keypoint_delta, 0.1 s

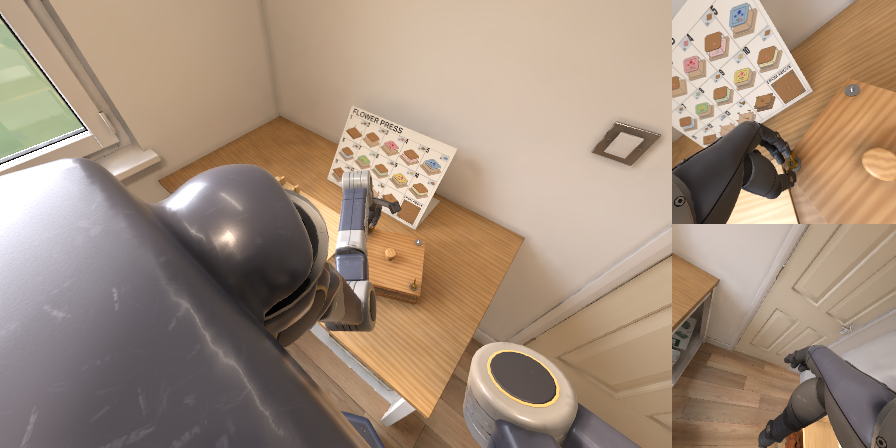R 465 452 -89, 0 100 0, 85 0 53, 96, tips 15 -12 123, 21 106 124, 4 106 125, -13 107 122, -28 104 102. L 101 694 568, -12 98 -17, -53 -21 -82, 17, tips 15 -31 125, 24 -63 126, 6 -63 125, -10 -41 66, -21 -39 60. Base. Head 58 50. Camera 1587, 0 77 64, 100 0 0

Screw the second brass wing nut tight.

R500500500500500500500500500 L508500494479501529495499501t498499500i499503499m500500500r500500500l500500500 B500500500
